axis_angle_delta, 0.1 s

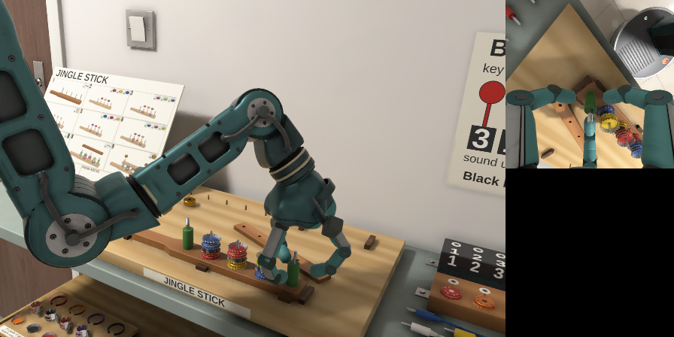R 391 -244 59, 0 0 -100, -35 94 0, 45, tips 0 -31 137, 26 15 136, -27 15 136. Base. Camera -133 -460 414, 82 46 -33, 50 -86 5

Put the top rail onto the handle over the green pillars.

gripper: 4.8; thumb: 0.0 -0.1 0.0; index: 0.1 0.0 0.0; middle: -0.2 0.1 0.0
base: 0.0 0.0 0.0
